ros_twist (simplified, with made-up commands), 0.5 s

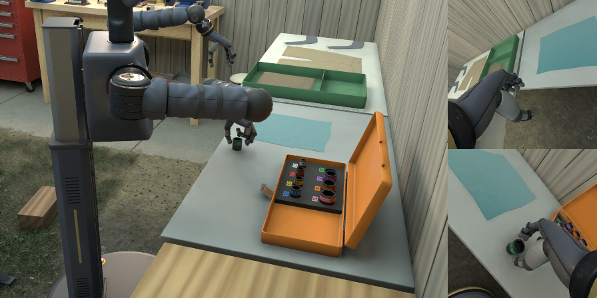R 436 87 37, 0 1 -100, 99 -11 0, 45, tips 15 17 124, 24 77 126, 6 77 125, -10 40 66, -22 39 60. L 435 469 205, 1 -1 -100, -100 -6 -1, 60, tips 15 -9 124, 21 -84 126, 4 -85 125, -12 -85 122, -28 -87 109. Base. Camera 73 -1358 726, 19 88 -44, 98 -19 5

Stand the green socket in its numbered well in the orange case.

right_twist: {linear: {x: 0.000, y: 0.000, z: -0.001}, angular: {x: 0.00, y: 0.00, z: 0.00}}
right_gripper: {position: 0.020}
right_thumb: {thumb_x: 0.001, thumb_y: 0.017, thumb_z: 0.000}
right_index: {index_x: 0.000, index_y: -0.022, index_z: 0.000}
right_middle: {middle_x: 0.000, middle_y: -0.031, middle_z: 0.000}
right_ring: {ring_x: 0.000, ring_y: 0.000, ring_z: 0.000}
right_little: {little_x: 0.000, little_y: 0.000, little_z: 0.000}
left_twist: {linear: {x: 0.000, y: 0.000, z: 0.000}, angular: {x: 0.00, y: 0.00, z: 0.00}}
left_gripper: {position: 0.060}
left_thumb: {thumb_x: 0.000, thumb_y: 0.000, thumb_z: 0.000}
left_index: {index_x: 0.000, index_y: 0.000, index_z: 0.000}
left_middle: {middle_x: 0.000, middle_y: 0.000, middle_z: 0.000}
left_ring: {ring_x: 0.000, ring_y: 0.000, ring_z: 0.000}
left_little: {little_x: 0.000, little_y: 0.000, little_z: 0.000}
cmd_vel: {linear: {x: 0.000, y: 0.000}, angular: {z: 0.000}}
